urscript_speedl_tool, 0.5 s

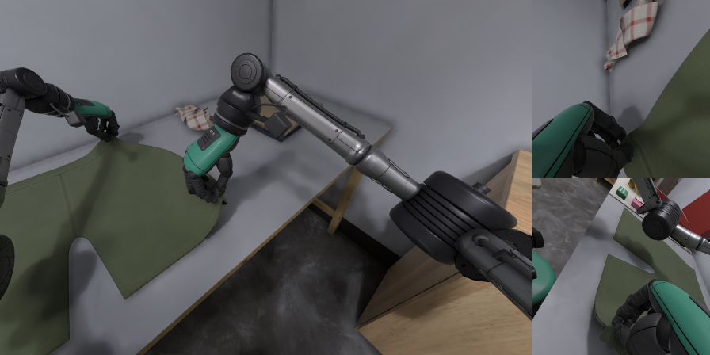R -98 303 256, 2 100 0, -86 2 -51, 0, tips 14 47 120, 20 56 125, 4 57 125, -13 51 121, -27 53 110. L -469 330 496, -31 94 13, -42 -1 -91, 0, tips 20 -44 122, 21 -61 126, 3 -57 125, -12 -52 122, -28 -54 110. Base. Head 0 27. Camera 382, 0 71 71, 100 0 0

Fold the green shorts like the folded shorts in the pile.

speedl(in_tool([0.016, 0.086, -0.073, -0.01, -0.01, -0.07]), a=5) # right
rq_move(253) # right
set_thumb([0.000, 0.000, 0.000]) # right
set_index([0.000, 0.000, 0.000]) # right
set_middle([0.000, 0.000, 0.000]) # right
set_ring([0.000, 0.000, 0.000]) # right
set_little([0.000, 0.000, 0.000]) # right
speedl(in_tool([-0.021, 0.020, -0.033, 0.00, 0.00, 0.00]), a=5) # left
rq_move(255) # left
set_thumb([0.000, 0.000, 0.000]) # left
set_index([0.000, 0.000, 0.000]) # left
set_middle([0.000, 0.000, 0.000]) # left
set_ring([0.000, 0.000, 0.000]) # left
set_little([0.000, 0.000, 0.000]) # left
set_base([0.000, 0.000, 0.000])
set_head([0.00, 0.00])
